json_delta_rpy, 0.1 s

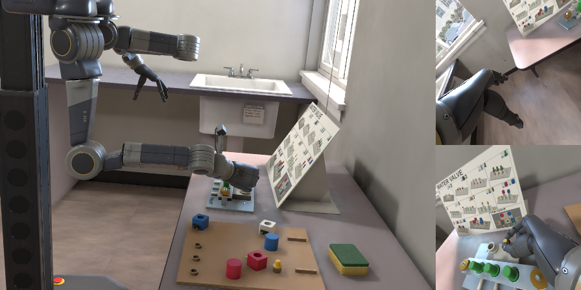R 564 -109 81, 21 84 -51, 96 -28 -7, 0, tips 15 37 124, 16 59 125, 7 45 63, -10 42 56, -22 42 51. L 244 438 205, 0 0 -100, -100 0 0, 96, tips 15 12 123, 21 -106 124, 4 -106 125, -13 -107 122, -28 -104 102. Base. Camera 305 -1387 556, 12 95 -28, 99 -10 8

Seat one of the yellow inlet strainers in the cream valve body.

{"right": {"position": {"x": -0.4, "y": -0.8, "z": 0.0}, "rotation": {"roll": 1.6, "pitch": -1.5, "yaw": 0.9}}}
